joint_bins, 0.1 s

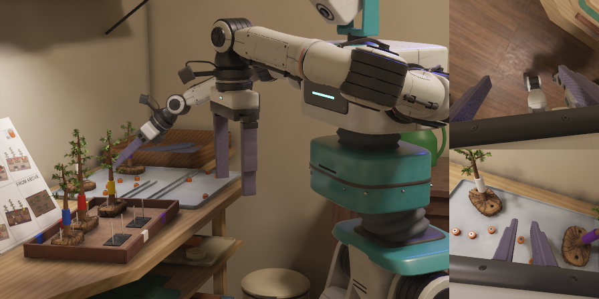R joints 67 95 -95 66 114 -17 -12, 434 -805 73, 66 -35 -67, -47 -88 0, 24. L joints 106 42 -86 109 -74 99 -111, 408 165 232, 0 0 -100, 0 -100 0, 128. Torso joints 362. Base. Camera 853 1406 559, -32 -93 -20, -94 33 -2

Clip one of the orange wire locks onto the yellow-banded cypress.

130 126 122 125 147 130 109 49 128 128 128 128 128 128 128 255 128 128 128 128
